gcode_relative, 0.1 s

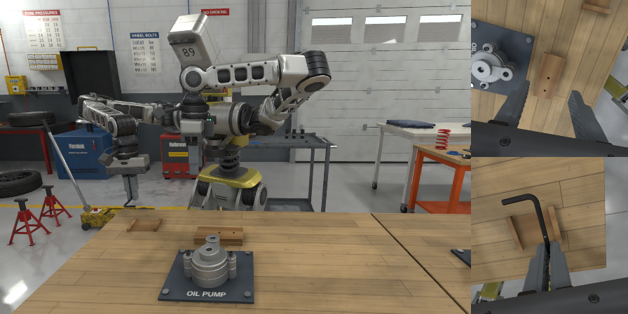R 423 -46 99, 0 4 -100, 46 -89 -3, 5. L 409 182 217, -1 -3 -100, -89 -45 2, 50. Base. Camera 911 562 404, -85 -45 -26, -47 88 -1

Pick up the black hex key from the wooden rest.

T1 G91 G1 X4.7 Y-4.2 Z5.8 A1.3 B-0.9 C8.8 S0.4
T2 G91 G1 X4.6 Y-15.3 Z0.7 A-1.4 B0.9 C8.2 S43.1
